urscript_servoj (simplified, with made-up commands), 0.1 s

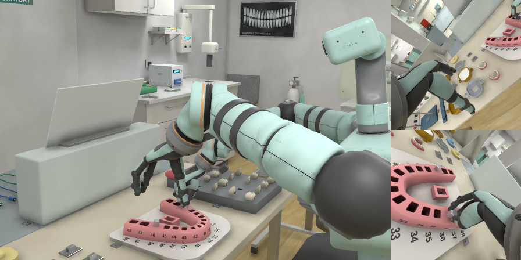R joints 92 49 -86 99 80 -51 56, 549 -38 60, -1 2 -100, 77 64 1, 0, tips 6 35 101, 24 49 104, 3 43 100. L joints 99 131 -68 137 124 -77 56, 348 369 268, 0 0 -100, -100 0 0, 81, tips 13 10 103, 18 -89 104, 3 -90 105. Torso joints 219. Base. Camera -63 947 556, 50 -84 -23, -86 -52 2
right: servoj([1.6012, 0.8590, -1.4953, 1.7303, 1.3997, -0.8947, 0.9688])
right: rq_move(255)
right: set_thumb([0.006, 0.035, 0.101])
right: set_index([0.024, 0.049, 0.104])
right: set_middle([0.003, 0.043, 0.100])
left: servoj([1.7301, 2.2875, -1.1832, 2.3987, 2.1573, -1.3486, 0.9841])
left: rq_move(0)
left: set_thumb([0.013, 0.010, 0.103])
left: set_index([0.018, -0.089, 0.104])
left: set_middle([0.003, -0.090, 0.105])
set_torso([0.219])
set_base([0.000, 0.000, 0.0000])

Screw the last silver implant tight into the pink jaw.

right: servoj([1.6720, 0.7739, -1.5565, 1.7780, 1.2724, -1.2351, 1.7426])
right: set_thumb([0.014, 0.044, 0.099])
right: set_index([0.018, 0.042, 0.103])
right: set_middle([0.005, 0.044, 0.102])
left: servoj([1.7286, 2.2861, -1.1891, 2.3949, 2.1529, -1.3435, 0.9788])
set_base([0.000, 0.000, 0.0002])
